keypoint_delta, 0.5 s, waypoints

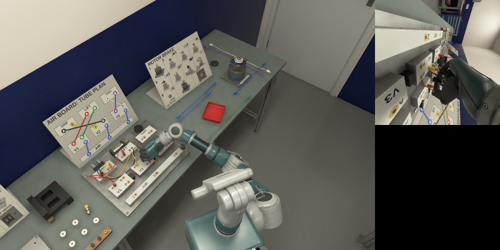R -226 1192 754, -78 57 26, -32 0 -95, 1, tips 17 34 106, 19 55 108, 6 45 63, -10 42 56, -22 42 51. Base. Camera 2100, 0 79 62, 100 0 0

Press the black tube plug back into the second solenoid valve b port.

R495508506499506490502504499t501515492i503485491m500499500r500500500l500500500 B500500500
